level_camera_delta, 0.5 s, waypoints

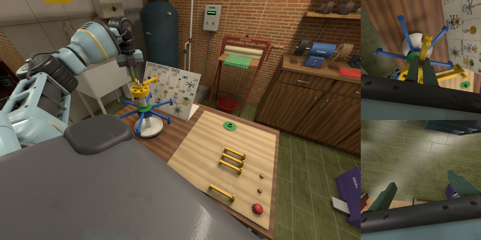R 517 227 -86, 0 100 1, 15 -1 99, 110. L -227 301 617, 1 100 0, 88 -1 48, 11. Base. Head 39 44. Camera 1424, 0 69 72, 100 0 0

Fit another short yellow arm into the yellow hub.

R500500500501500499500 L500510500501498500489 B500500500 E500500
